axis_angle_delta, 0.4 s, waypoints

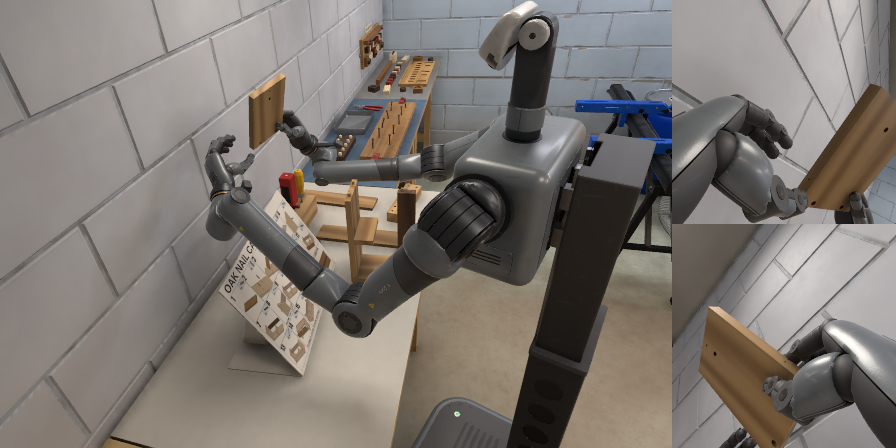R 698 -7 435, -6 95 31, 56 -23 79, 3, tips 31 46 119, 26 72 127, 6 60 126, -13 50 120. L 683 143 432, 20 -98 0, -79 -16 -59, 46, tips 17 -16 124, 26 -78 125, 6 -78 124, -15 -79 121. Base. Camera -145 811 892, 52 -64 -57, -81 -58 -8

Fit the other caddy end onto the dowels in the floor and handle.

right position: 0.0 0.0 0.1; rotation: 0.93 0.36 0.09 0.2; gripper: 0.0; thumb: -0.2 3.8 -3.1; index: -0.4 -4.2 -1.7; middle: 0.0 -0.9 -0.3; ring: 0.0 -0.2 -0.1
left position: -0.1 0.1 1.9; rotation: -0.80 0.40 -0.45 15.4; gripper: 4.6; thumb: 0.0 0.0 0.0; index: 0.0 0.0 0.0; middle: 0.0 0.0 0.0; ring: 0.0 0.0 0.0
base: 0.0 0.0 0.0
